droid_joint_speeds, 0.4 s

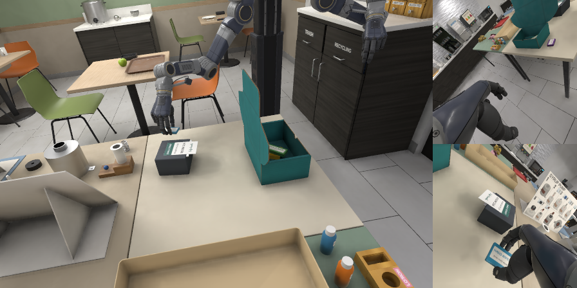R joints 80 44 -37 66 42 -68 -25, 428 -638 847, 3 -1 -100, 93 -37 3, 40, tips 15 12 125, 23 67 126, 6 67 126, -10 40 59, -21 40 54. L joints 73 67 -71 120 72 -80 10, 422 219 1000, 0 0 -100, -87 50 0, 70, tips 15 -4 125, 24 -89 126, 6 -89 125, -10 -40 66, -21 -40 59. Torso joints 571. Base. Camera 1343 -591 1363, -81 12 -57, 22 97 -11

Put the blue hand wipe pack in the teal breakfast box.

[0.18, -0.52, -0.16, 1.25, -0.42, -0.54, 0.67, 0.73, 0.000, 0.000, 0.000, 0.000, 0.000, 0.000, 0.000, 0.000, 0.000, -0.001, 0.002, -0.002, -0.001, 0.002, -0.003, 0.00, 0.00, 0.00, 0.00, 0.00, 0.00, 0.00, 0.27, 0.000, 0.000, 0.000, 0.000, 0.000, 0.000, 0.000, 0.000, 0.000, 0.000, 0.000, 0.000, 0.000, 0.000, 0.000, -0.001, 0.000, 0.000, 0.000]
